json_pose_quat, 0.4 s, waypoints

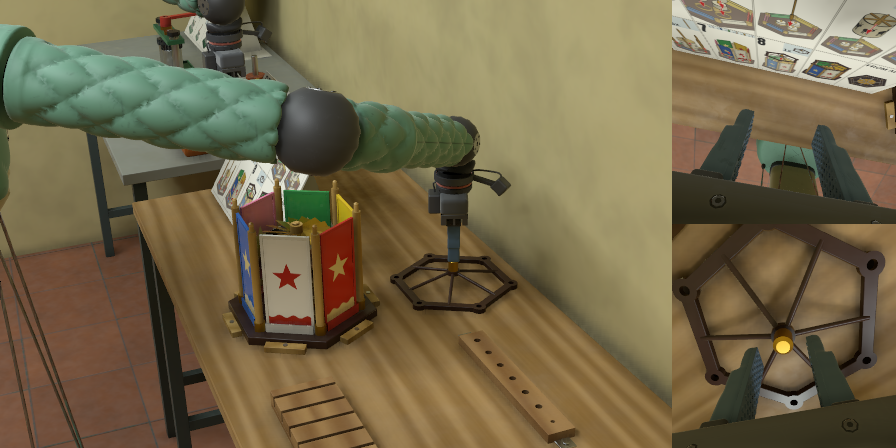R 907 -162 73, 0 0 -100, -41 -91 0, 38. L 607 225 272, 0 0 -100, 0 -100 0, 50. Base. Camera 192 -1670 920, 28 86 -43, 94 -33 -4
{"right": {"position": [0.907, -0.162, 0.073], "rotation": [0.000, 0.978, -0.210, -0.001], "gripper": 0.038}, "left": {"position": [0.607, 0.225, 0.272], "rotation": [0.000, 1.000, -0.002, -0.002], "gripper": 0.050}, "base": [0.000, 0.000, 0.000]}

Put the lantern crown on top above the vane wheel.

{"right": {"position": [0.908, -0.162, 0.048], "rotation": [0.000, 0.977, -0.214, 0.000], "gripper": 0.037}, "left": {"rotation": [-0.001, 1.000, 0.000, 0.000]}, "base": [-0.001, 0.000, 0.000]}
